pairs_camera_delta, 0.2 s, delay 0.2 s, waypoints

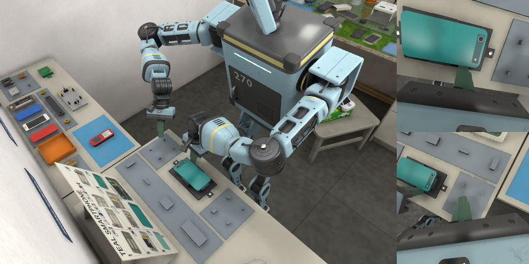R -161 11 1189, -5 95 32, -99 -10 14, 0. L -22 120 1174, -11 75 66, -66 -55 51, 0. Base. Camera 1845, -4 -66 -75

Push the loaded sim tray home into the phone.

R: position x=-2 y=+2 z=+0 rotation rx=+0.0 ry=-0.4 rz=-0.7 | L: position x=-8 y=+6 z=-5 rotation rx=-0.4 ry=-1.1 rz=+0.6 grip=+1 | base forward=+0 left=+0 turn_left=+0.0
